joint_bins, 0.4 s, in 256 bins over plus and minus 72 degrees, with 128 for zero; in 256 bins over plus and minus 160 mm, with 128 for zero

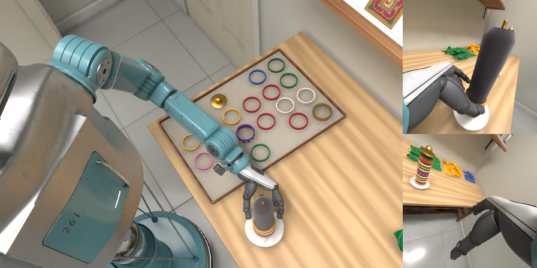R joints 42 48 -26 103 49 -81 20, 527 -316 305, 0 0 -100, 99 15 0, 96, tips 15 -12 123, 21 106 124, 4 106 125. L joints -7 31 -18 99 40 -19 50, 431 188 93, 28 -75 -60, -93 -36 0, 45, tips 15 -6 125, 15 -87 125, 6 -44 74. Torso joints 437. Base. Camera 536 -84 1119, -31 38 -87, 91 38 -15

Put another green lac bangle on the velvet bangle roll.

128 128 128 128 128 128 128 255 128 128 128 128 128 128 128 128 128 109 126 153 143 120 122 138 119 128 128 128 128 128 128 128 128 128 128 128 128 128
